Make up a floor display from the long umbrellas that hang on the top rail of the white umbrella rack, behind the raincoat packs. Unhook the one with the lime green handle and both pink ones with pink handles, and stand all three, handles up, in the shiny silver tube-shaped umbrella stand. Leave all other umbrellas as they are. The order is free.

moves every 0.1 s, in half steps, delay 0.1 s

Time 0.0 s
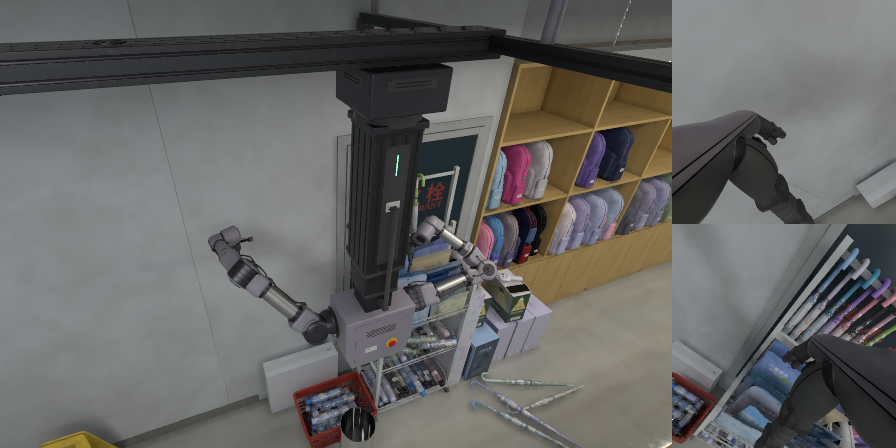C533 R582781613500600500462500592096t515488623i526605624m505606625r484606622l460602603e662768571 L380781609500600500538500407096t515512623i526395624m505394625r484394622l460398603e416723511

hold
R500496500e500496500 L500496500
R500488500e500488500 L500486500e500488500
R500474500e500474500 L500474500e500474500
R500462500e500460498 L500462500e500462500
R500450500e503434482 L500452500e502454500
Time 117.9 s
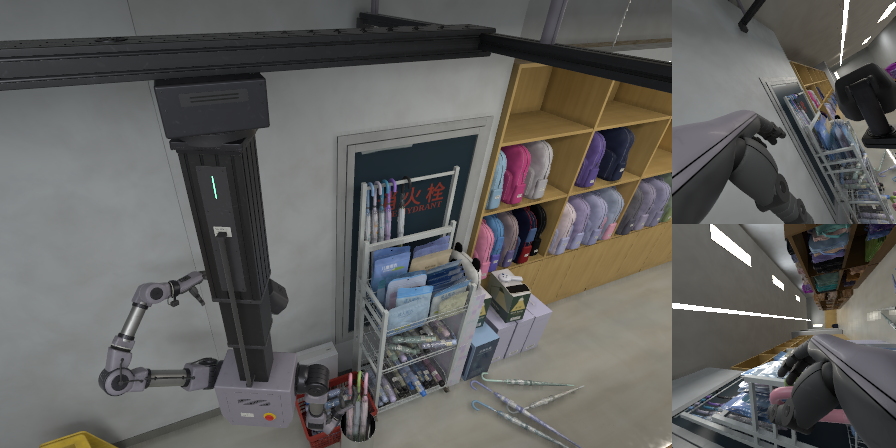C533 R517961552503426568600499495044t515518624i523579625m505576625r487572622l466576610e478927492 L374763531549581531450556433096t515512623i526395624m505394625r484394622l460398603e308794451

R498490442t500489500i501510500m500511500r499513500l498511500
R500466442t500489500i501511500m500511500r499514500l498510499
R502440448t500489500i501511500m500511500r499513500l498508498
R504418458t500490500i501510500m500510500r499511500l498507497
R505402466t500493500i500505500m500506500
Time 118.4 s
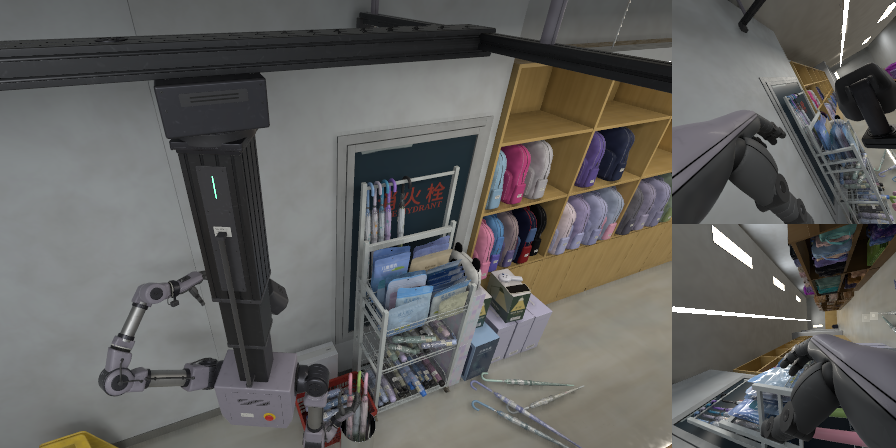C533 R517949539503426568600499495079t515501624i525596626m505594625r485593622l463591608e476924463 L374763531549581531450556433096t515512623i526395624m505394625r484394622l460398603e308794451

R509394472i500501500m500502500
R511392478i500498500
R511390484i500498500
R510390488
R512404492
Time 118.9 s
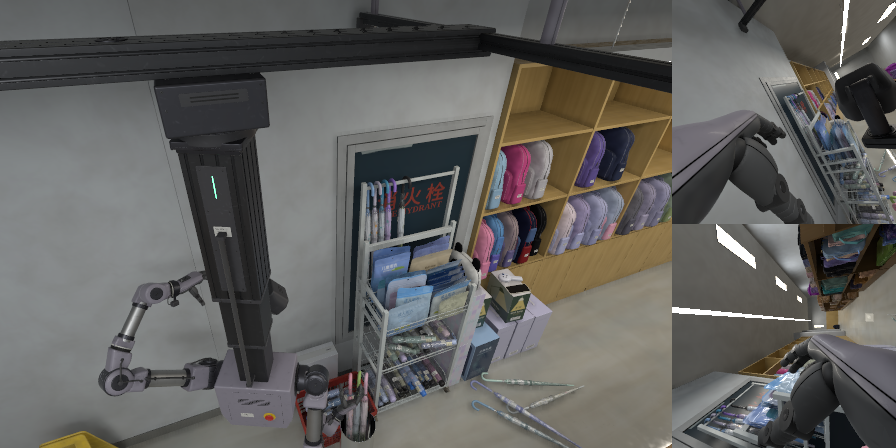C533 R520920533503426568600499495083t515498624i525596626m505596625r485595622l463591608e477915440 L374763531549581531450556433096t515512623i526395624m505394625r484394622l460398603e308794451

R512416498
R510434500
R508454502
R504474502
hold
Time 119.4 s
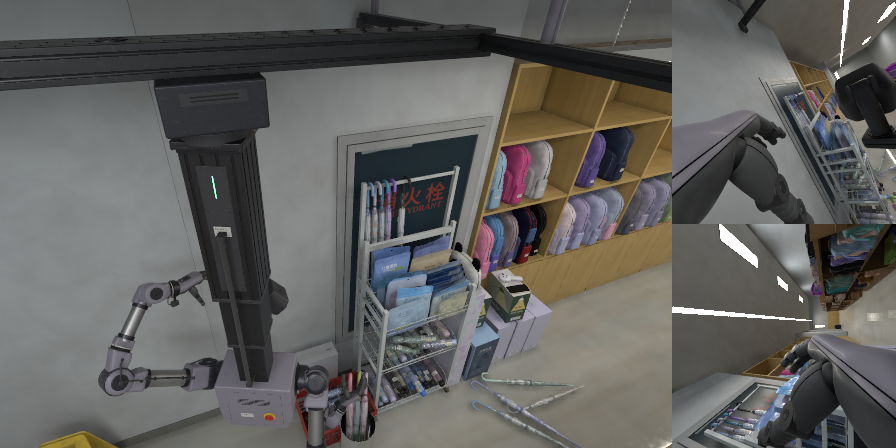C533 R522905533503426568600499495083t515498624i525596626m505596625r485595622l463591608e480910433 L374763531549581531450556433096t515512623i526395624m505394625r484394622l460398603e308794451

hold
hold
hold
hold
hold
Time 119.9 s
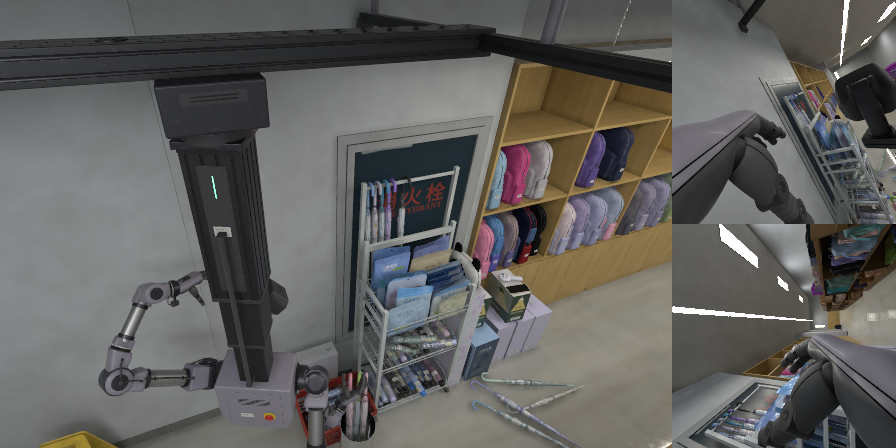C533 R522905533503426568600499495083t515498624i525596626m505596625r485595622l463591608e480910433 L374763531549581531450556433096t515512623i526395624m505394625r484394622l460398603e308794451

hold
hold
hold
hold
hold
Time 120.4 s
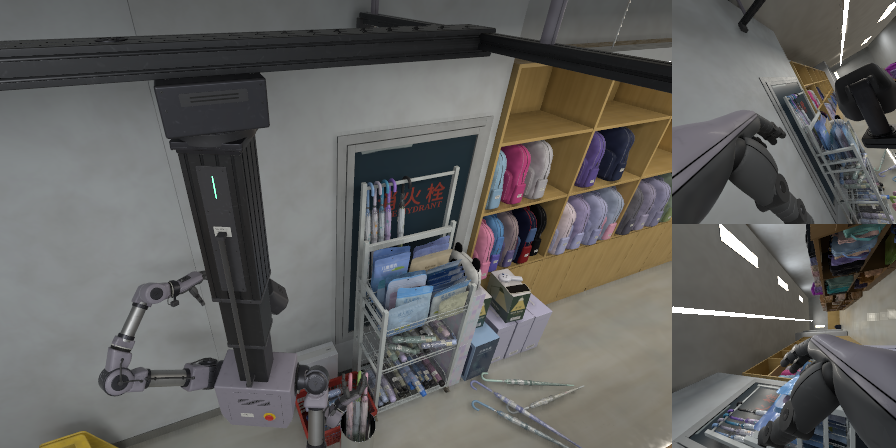C533 R522905533503426568600499495083t515498624i525596626m505596625r485595622l463591608e480910433 L374763531549581531450556433096t515512623i526395624m505394625r484394622l460398603e308794451

done
